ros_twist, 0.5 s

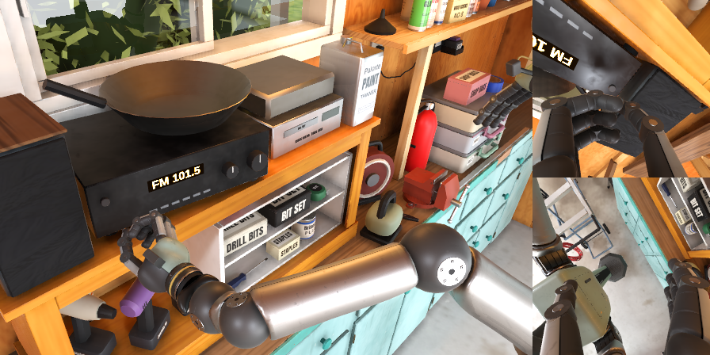R 331 39 223, 9 26 -96, 89 -46 -4, 126, tips 0 -75 145, 23 74 147, 0 74 147, -23 74 147. L 731 671 79, 100 5 0, -4 86 -51, 0, tips 0 -2 144, 23 -8 112, 0 -13 114, -23 -8 112. Camera 134 930 614, 58 -60 -55, -70 -71 3

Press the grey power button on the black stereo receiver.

right_twist: {linear: {x: 0.000, y: 0.000, z: 0.000}, angular: {x: 0.00, y: 0.00, z: 0.00}}
right_gripper: {position: 0.126}
right_thumb: {thumb_x: 0.000, thumb_y: 0.000, thumb_z: 0.000}
right_index: {index_x: 0.000, index_y: 0.000, index_z: 0.000}
right_middle: {middle_x: 0.000, middle_y: 0.000, middle_z: 0.000}
right_ring: {ring_x: 0.000, ring_y: 0.000, ring_z: 0.000}
left_twist: {linear: {x: 0.039, y: 0.000, z: 0.023}, angular: {x: 0.00, y: 0.00, z: 0.00}}
left_gripper: {position: 0.000}
left_thumb: {thumb_x: 0.000, thumb_y: 0.001, thumb_z: 0.003}
left_index: {index_x: 0.000, index_y: -0.002, index_z: -0.006}
left_middle: {middle_x: 0.000, middle_y: 0.002, middle_z: -0.008}
left_ring: {ring_x: 0.000, ring_y: -0.002, ring_z: -0.006}
